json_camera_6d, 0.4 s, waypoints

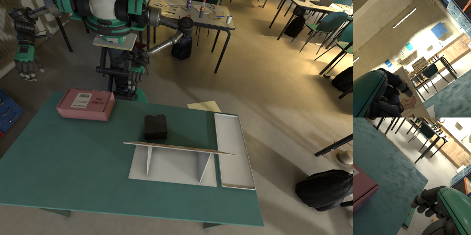R -714 -222 819, -10 75 66, 18 66 -73, 83, tips 15 -2 125, 21 96 125, 4 96 125, -13 96 122, -27 96 107. L -245 -164 866, -16 98 11, -2 -12 99, 42, tips 15 -7 124, 15 -86 125, 7 -44 74, -10 -40 66, -21 -39 60. Base. Camera 1557, 13 -61 -78
{"right": {"position": [-0.714, -0.222, 0.819], "rotation": [0.979, -0.049, 0.197, 0.179, 0.665, -0.725], "gripper": 0.083, "thumb": [0.015, -0.002, 0.125], "index": [0.021, 0.096, 0.125], "middle": [0.004, 0.096, 0.125], "ring": [-0.013, 0.096, 0.122], "little": [-0.027, 0.096, 0.107]}, "left": {"position": [-0.245, -0.164, 0.866], "rotation": [-0.988, -0.153, -0.038, -0.019, -0.118, 0.993], "gripper": 0.042, "thumb": [0.015, -0.007, 0.124], "index": [0.015, -0.086, 0.125], "middle": [0.007, -0.044, 0.074], "ring": [-0.010, -0.040, 0.066], "little": [-0.021, -0.039, 0.060]}, "base": [0.000, 0.000, 0.000]}

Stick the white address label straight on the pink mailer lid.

{"right": {"position": [-0.715, -0.222, 0.819], "rotation": [0.980, -0.051, 0.192, 0.177, 0.667, -0.724], "gripper": 0.083, "thumb": [0.015, -0.002, 0.125], "index": [0.021, 0.096, 0.125], "middle": [0.004, 0.096, 0.125], "ring": [-0.012, 0.095, 0.122], "little": [-0.028, 0.097, 0.106]}, "left": {"position": [-0.244, -0.162, 0.866], "rotation": [-0.988, -0.152, -0.038, -0.020, -0.119, 0.993], "gripper": 0.043, "thumb": [0.015, -0.007, 0.124], "index": [0.015, -0.086, 0.125], "middle": [0.007, -0.044, 0.074], "ring": [-0.010, -0.040, 0.066], "little": [-0.021, -0.039, 0.060]}, "base": [0.000, 0.000, 0.000]}
